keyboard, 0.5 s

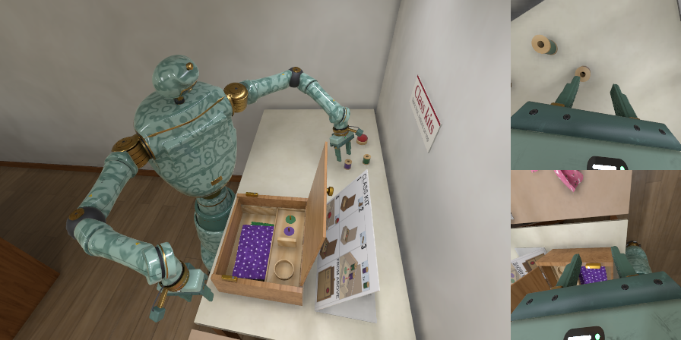R -258 721 250, 15 99 -2, -99 15 7, 55. L 302 865 905, 14 97 -20, -80 -1 -60, 57. Base. Camera 959, -10 70 70, 99 14 0

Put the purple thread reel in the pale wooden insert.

L> d19 f7 w15 e2
